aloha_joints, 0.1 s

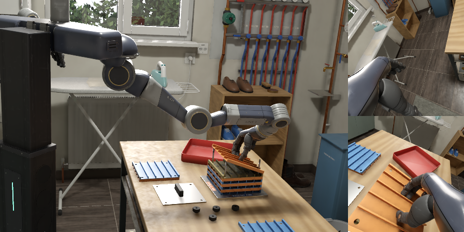R joints 51 64 -12 25 48 -107 -81, 471 -486 131, -25 23 -94, 67 74 0, 34, tips 15 21 125, 24 70 126, 6 70 125, -10 41 66, -21 39 60. L joints -94 -66 144 125 79 -113 18, 335 357 363, 0 0 -100, -100 0 0, 96, tips 15 12 123, 21 -106 124, 4 -106 125, -13 -107 122, -28 -104 102. Torso joints 658. Base. Camera -1060 -1127 746, 82 50 -28, 54 -84 6
[-1.648, -1.154, 2.508, 2.177, 1.380, -1.969, 0.322, 1.00, 0.015, 0.012, 0.123, 0.021, -0.106, 0.124, 0.004, -0.106, 0.125, -0.013, -0.107, 0.122, -0.028, -0.104, 0.102, 0.883, 1.116, -0.206, 0.439, 0.843, -1.861, -1.420, 0.35, 0.015, 0.021, 0.125, 0.024, 0.070, 0.126, 0.006, 0.070, 0.125, -0.010, 0.041, 0.066, -0.021, 0.039, 0.060, 0.658, 0.000, 0.000, 0.000]

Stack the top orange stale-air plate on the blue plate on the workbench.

[-1.649, -1.156, 2.509, 2.177, 1.381, -1.969, 0.324, 1.00, 0.015, 0.012, 0.123, 0.021, -0.106, 0.124, 0.004, -0.106, 0.125, -0.013, -0.107, 0.122, -0.028, -0.104, 0.102, 0.884, 1.111, -0.205, 0.439, 0.844, -1.858, -1.423, 0.18, 0.015, 0.025, 0.125, 0.023, 0.068, 0.125, 0.006, 0.070, 0.125, -0.010, 0.041, 0.067, -0.021, 0.039, 0.060, 0.658, 0.000, 0.000, 0.000]
